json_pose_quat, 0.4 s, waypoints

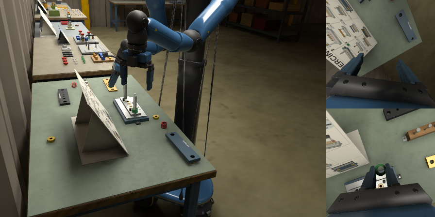R 296 -332 150, 20 -34 -92, -82 -58 3, 29. L 639 -3 326, 0 0 -100, 0 100 0, 94. Base. Camera 1475 423 691, -84 -32 -44, -38 93 5
{"right": {"position": [0.296, -0.332, 0.150], "rotation": [0.108, 0.871, -0.447, 0.173], "gripper": 0.029}, "left": {"position": [0.639, -0.003, 0.326], "rotation": [0.000, 0.000, -1.000, 0.000], "gripper": 0.094}, "base": [0.000, 0.000, 0.000]}

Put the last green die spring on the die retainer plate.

{"right": {"position": [0.233, -0.288, 0.181], "rotation": [0.105, 0.870, -0.435, 0.208], "gripper": 0.001}}
